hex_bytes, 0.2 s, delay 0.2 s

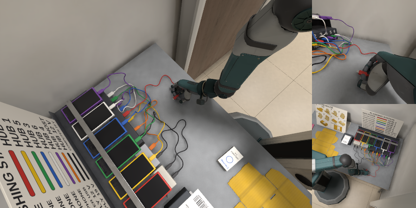R 54 722 264, -46 83 -31, -56 0 83, 2, tips 17 34 106, 18 58 108, 7 44 66. Base. Camera 719, -5 95 31, 100 5 0

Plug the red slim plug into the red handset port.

84280E841778A2E87DFF4800800800800800800800800800800800800
